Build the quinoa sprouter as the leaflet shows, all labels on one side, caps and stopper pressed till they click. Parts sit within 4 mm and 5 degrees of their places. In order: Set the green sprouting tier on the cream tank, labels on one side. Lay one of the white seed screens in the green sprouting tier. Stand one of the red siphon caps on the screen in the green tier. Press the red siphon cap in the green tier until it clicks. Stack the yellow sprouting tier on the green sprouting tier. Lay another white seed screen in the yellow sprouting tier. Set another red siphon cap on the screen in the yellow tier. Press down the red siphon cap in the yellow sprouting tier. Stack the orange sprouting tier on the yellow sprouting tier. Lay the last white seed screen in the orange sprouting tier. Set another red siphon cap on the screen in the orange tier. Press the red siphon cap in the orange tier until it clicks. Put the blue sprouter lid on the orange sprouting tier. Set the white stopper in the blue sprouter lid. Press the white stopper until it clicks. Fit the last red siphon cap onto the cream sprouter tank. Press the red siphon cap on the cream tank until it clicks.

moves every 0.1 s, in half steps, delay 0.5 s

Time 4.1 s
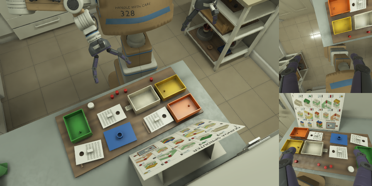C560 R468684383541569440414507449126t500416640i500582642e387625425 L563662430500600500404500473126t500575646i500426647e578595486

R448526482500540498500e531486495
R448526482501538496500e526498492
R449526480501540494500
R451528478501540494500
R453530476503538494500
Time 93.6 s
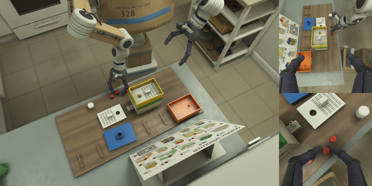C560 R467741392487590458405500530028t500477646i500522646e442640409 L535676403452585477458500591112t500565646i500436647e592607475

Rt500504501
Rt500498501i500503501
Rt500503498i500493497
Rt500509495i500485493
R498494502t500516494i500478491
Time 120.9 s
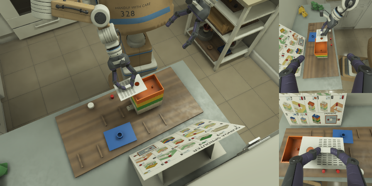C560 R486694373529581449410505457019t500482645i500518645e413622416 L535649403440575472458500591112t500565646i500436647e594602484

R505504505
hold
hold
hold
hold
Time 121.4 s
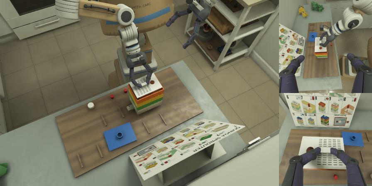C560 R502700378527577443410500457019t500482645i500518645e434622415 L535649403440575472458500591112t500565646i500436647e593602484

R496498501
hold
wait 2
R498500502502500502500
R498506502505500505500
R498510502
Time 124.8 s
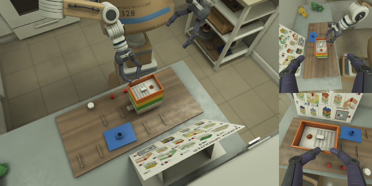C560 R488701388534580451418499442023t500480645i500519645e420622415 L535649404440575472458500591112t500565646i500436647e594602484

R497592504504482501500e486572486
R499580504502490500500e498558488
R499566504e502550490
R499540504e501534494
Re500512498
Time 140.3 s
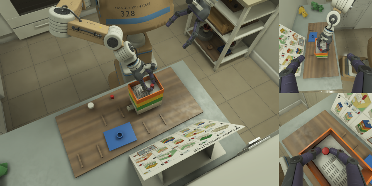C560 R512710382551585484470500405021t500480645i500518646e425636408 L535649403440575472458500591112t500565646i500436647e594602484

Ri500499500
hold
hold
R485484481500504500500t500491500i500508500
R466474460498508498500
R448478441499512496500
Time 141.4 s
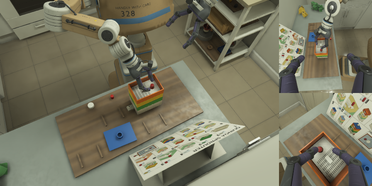C560 R507700376551584482466500406038t500472647i500527647e422631410 L535649403440575472458500591112t500565646i500436647e594602484

R430502418493530493500
R432506418493530493500
R437522423495530493500
R446544433495528495500
R461572453495526495500
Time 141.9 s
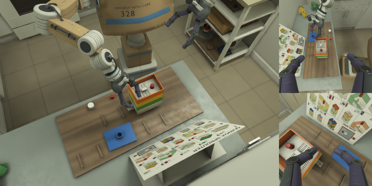C560 R490699355550581469448499415041t500471646i500529647e412634410 L535649403440575472458500591112t500565646i500436647e594602484

R478592474495522495500
R491598493495516495500
R500594502494512497500
R503584507e513548492
R503568507
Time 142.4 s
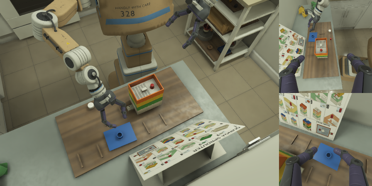C560 R474706334544576453428500431041t500471646i500529647e407641409 L535649403440575472458500591112t500565646i500436647e594602484

R501540504
hold
hold
hold
hold
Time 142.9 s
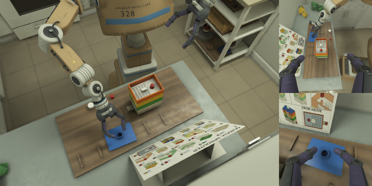C560 R472731332541574446420500439041t500471646i500529647e407655407 L535649403440575472458500591112t500565646i500436647e594602484

hold
R501496504
R503496505
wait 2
R500496502
hold
R499504504
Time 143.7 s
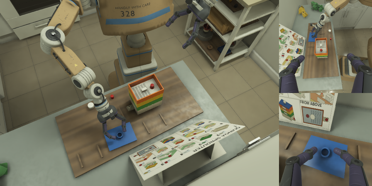C560 R472734332541574446421500439041t500471646i500529647e408658406 L535649403440575472458500591112t500565646i500436647e594602484

R499522504
R499530504
R500524502500500498500
R500514502
R499504504500500500500
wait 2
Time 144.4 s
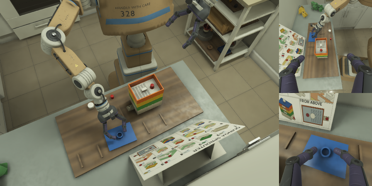C560 R472736332541574446421500439041t500471646i500529647e408659406 L535649403440575472458500591112t500565646i500436647e594602484

hold
Rt500506500i500489500
hold
Rt500506500i500495500
Rt500506500i500499500
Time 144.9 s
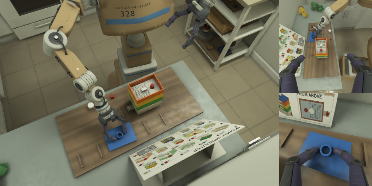C560 R472740332541574446421500439041t500471646i500529647e409662406 L535649403440575472458500591112t500565646i500436647e594602484

Rt500504499i500495499
Rt500507497i500488496
Rt500507497i500486496
Rt500508497
R502482502
R502458502
R502430502
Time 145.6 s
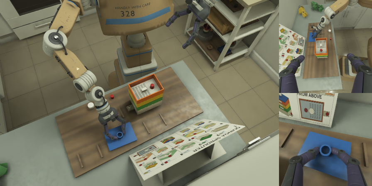C560 R472740332541574446420500439025t500478646i500520647e409662406 L535649403440575472458500591112t500565646i500436647e594602484

R500412502
R500400502t500510497i500485495
R500390502t500512496i500483493
R503388507t500514495i500480492
R506386511500498500500t500515495i500478491
R518396527t500517494i500476490
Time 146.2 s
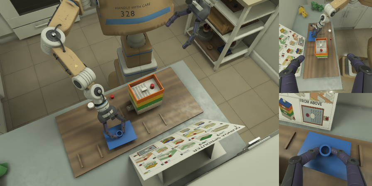C560 R472733332541574446421500439024t500478646i500519647e407658406 L535649403440575472458500591112t500565646i500436647e594602484

R534418552502498500500t500518493i500475489
R549442574502496500500t500517493
R557468588i500474489
R562486593500498502500
R564494595500496502500e532476501
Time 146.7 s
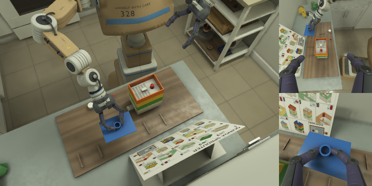C560 R473706333542573446421500439023t500479646i500519646e405643409 L535649403440575472458500591112t500565646i500436647e594602484

R562498593e538476500
R559500590e545480499
R556500584502498498500e547482499
R549504574
R539510561500498500500
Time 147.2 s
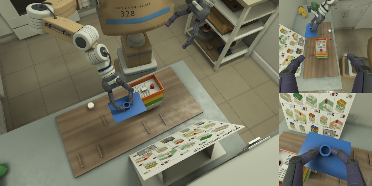C560 R485694351542574447422500437023t500479646i500519646e406633412 L535649403440575472458500591112t500565646i500436647e594602484

R529516547
R517516531500498500500
hold
R499500504
hold
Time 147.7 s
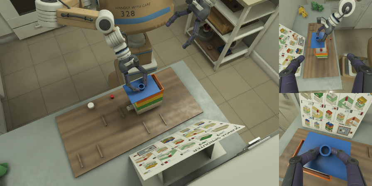C560 R500694373544574448423500436023t500479646i500519646e417628412 L535649403440575472458500591112t500565646i500436647e594602484

hold
hold
hold
R498498502
hold
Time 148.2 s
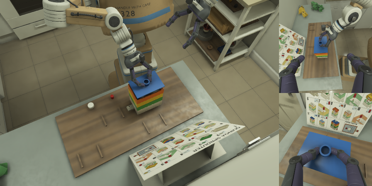C560 R504697379544574449424500435023t500479646i500519646e422628411 L535649403440575472458500591112t500565646i500436647e594602484

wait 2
R498506502500502500500
R498512502500504500500
R498514502
R498512502
R498508502
R500506502
R499504504
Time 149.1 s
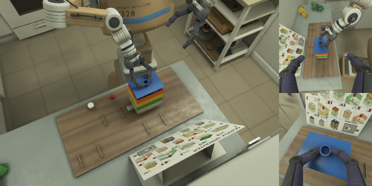C560 R504699379544574449423500436023t500479646i500519646e422628411 L535649403440575472458500591112t500565646i500436647e594602484

R499504504
hold
hold
Rt500508497i500486495
Rt500499500i500499500
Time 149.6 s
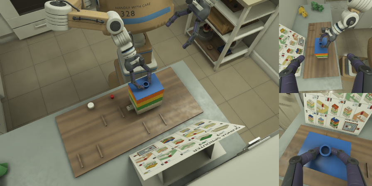C560 R504702379543574448423500436023t500479646i500519646e423630410 L535649403440575472458500591112t500565646i500436647e594602484

Rt500498500i500502500
Rt500496500i500504500
Rt500492500i500510500
Rt500491500i500511500
Rt500491500i500511500
Rt500494500i500509500
R494486501t500496500
R484462500t500503500i500496500
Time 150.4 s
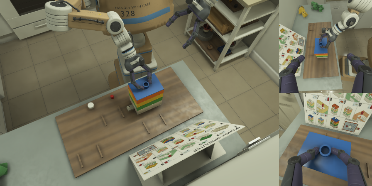C560 R504702379543574448423500436028t500476646i500521646e423631410 L535649403440575472458500591112t500565646i500436647e594602484

R462454498500504500500t500512498i500483497
R432468497500508502500t500519496i500473493
R410490496502510502500t500502500i500498500
R398506494504514501500t500493502i500511503
R400514492504516501500e427512517
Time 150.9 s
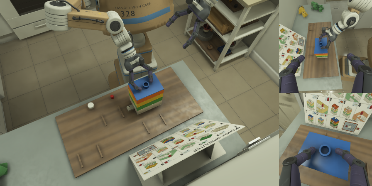C560 R503701379543574448423500436051t500465646i500533646e423630410 L535649403440575472458500591112t500565646i500436647e594602484

R398518492504518503500
R400518494504520503500
R398518494504522503500
R400518492504522503500
R402518493504522503500
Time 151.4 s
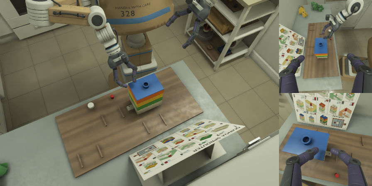C560 R483697377538575446418501443035t500472645i500524646e407628414 L535649403440575472458500591112t500565646i500436647e594602484

R404524493504520503500e440528531
R406534495504520503500e444534532
R416550495502518502500e453542527
R432570497502518502500
R456582497502516502500
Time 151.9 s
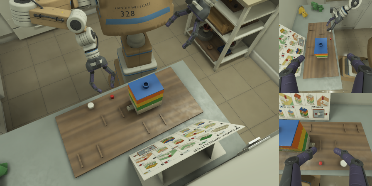C560 R456703375527577442409501459042t500470646i500529647e388634420 L535649403440575472458500591112t500565646i500436647e594603484

R480586501502512502500
R495582503
R501572504
R501550504
R501520504
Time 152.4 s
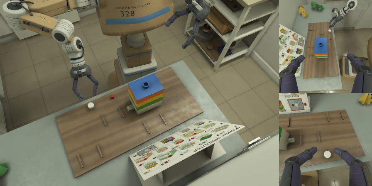C560 R434716373516579441403501475043t500470646i500529647e374644428 L534649403440575472458500591112t500565646i500436647e594602484

hold
hold
hold
hold
R502496502500502500500
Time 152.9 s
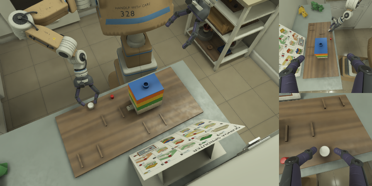C560 R432735373513580441402500478043t500470646i500529647e374654425 L534649403440575472458500591112t500565646i500436647e594602484

R506496501
R506496501500500500500
hold
hold
R502512502
R502528502
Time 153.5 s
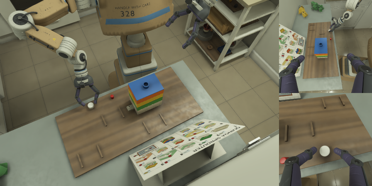C560 R432735373513579441402500479043t500470646i500529647e374654425 L534649403440575472458500591112t500565646i500436647e594602484

R502528502
R502518502
R501508504e505502497
Re503498496
R502496502
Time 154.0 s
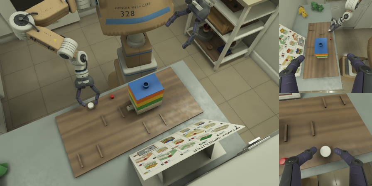C560 R433737372513579441402500479043t500470646i500529647e375655424 L534649403440575472458500591112t500565646i500436647e594602484

hold
Rt500506500i500494500
Rt500502500i500497500
Rt500507498i500489497
Rt500505500i500495500
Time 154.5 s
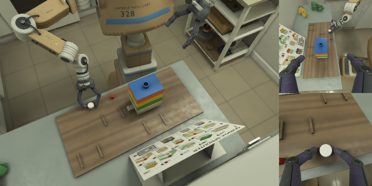C560 R433741372513579441402500479043t500470646i500529647e375657424 L534649403440575472458500591112t500565646i500436647e594603484

hold
Rt500499501i500501501
Rt500504498i500490497
Rt500511495i500480492
R502494502t500516494i500477490
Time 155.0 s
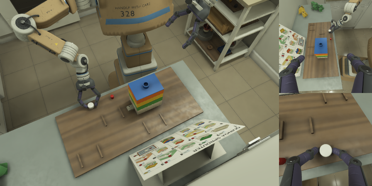C560 R433741372513579441402500479030t500475645i500522645e375657424 L534649403440575472458500591112t500565646i500436647e594602484

R502472502i500479492
R502444502t500516495i500478492
R502420502
R506406503500498500500i500478491
R520398503500494500500e510444502
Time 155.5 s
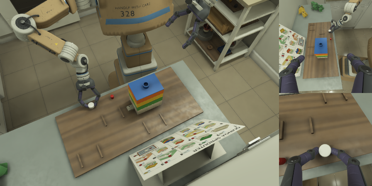C560 R433741372513579441402500479025t500477645i500519645e375657424 L534649403440575472458500591112t500565646i500436647e594602484

R538398504500488502500e523436494
R564412506500484502500
R584430509500482502500
R599444511502478500500
R603456512500476500500
